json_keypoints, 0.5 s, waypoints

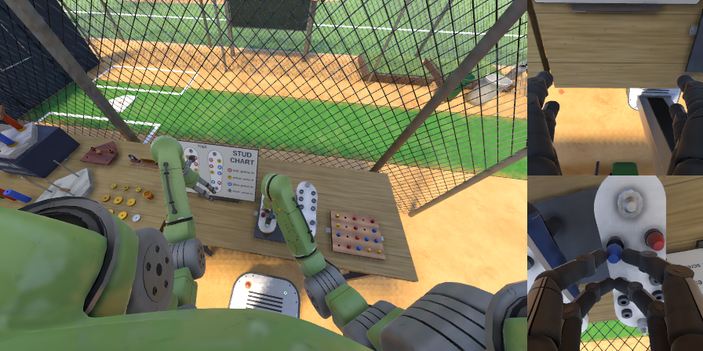R 413 18 206, 13 -2 -99, 16 99 0, 14, tips 18 -15 147, 18 14 146, -18 5 147, -18 -8 146. L 397 352 286, 0 0 -100, 0 -100 0, 126, tips 18 74 147, 18 -74 147, -18 -74 147, -18 74 147. Base. Camera 103 14 917, 56 10 -83, 18 -98 0
{"right": {"points": [396.4, 20.6, 325.1, 409.8, 1.5, 206.2, 415.2, 34.6, 206.2], "thumb": [18.1, -15.3, 146.5], "index": [18.4, 14.2, 146.0], "middle": [-18.4, 4.7, 146.7], "ring": [-18.4, -7.5, 146.4]}, "left": {"points": [397.0, 351.9, 405.6, 396.8, 278.9, 285.5, 397.0, 425.0, 285.6], "thumb": [18.4, 74.0, 146.6], "index": [18.4, -74.1, 146.5], "middle": [-18.4, -74.1, 146.5], "ring": [-18.4, 74.1, 146.5]}, "base": [0.0, 0.0, 0.000]}

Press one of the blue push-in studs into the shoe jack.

{"right": {"points": [396.2, 20.1, 316.2, 410.7, 7.6, 197.2, 414.0, 27.8, 197.3], "thumb": [18.1, -11.7, 145.3], "index": [18.4, 9.5, 144.4], "middle": [-18.4, -1.2, 144.2], "ring": [-18.4, -1.9, 144.0]}, "left": {"points": [396.7, 351.4, 405.7, 396.7, 278.6, 285.6, 396.8, 424.7, 285.8]}, "base": [-0.1, -0.1, 0.000]}
